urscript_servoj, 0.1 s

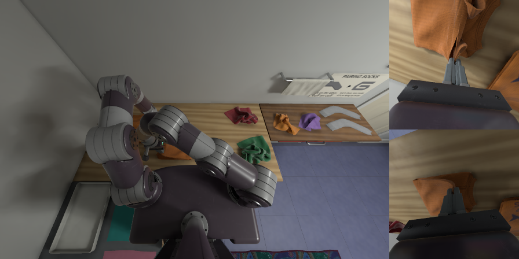R joints -62 68 -15 93 -6 42 67, 283 209 915, 0 -16 -99, 1 99 -16, 4. L joints 9 31 40 85 29 29 -34, 438 207 913, -1 -25 -97, -1 97 -25, 3. Torso joints 791. Base. Head 0 60. Camera 9 19 1652, 50 -1 -87, 0 -100 1
servoj([-1.0842, 1.1893, -0.2657, 1.6201, -0.1029, 0.7340, 1.1720]) # right
rq_move(244) # right
servoj([0.1581, 0.5492, 0.7000, 1.4874, 0.5012, 0.5025, -0.6012]) # left
rq_move(246) # left
set_torso([0.791])
set_base([0.000, 0.000, 0.0000])
set_head([-0.0002, 1.0494])

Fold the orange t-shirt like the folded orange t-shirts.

servoj([-1.1000, 1.2541, -0.2622, 1.5408, -0.1139, 0.7478, 1.1879]) # right
rq_move(255) # right
servoj([0.1934, 0.5973, 0.7159, 1.4447, 0.5255, 0.4971, -0.6619]) # left
rq_move(255) # left
set_base([0.000, 0.000, -0.0001])
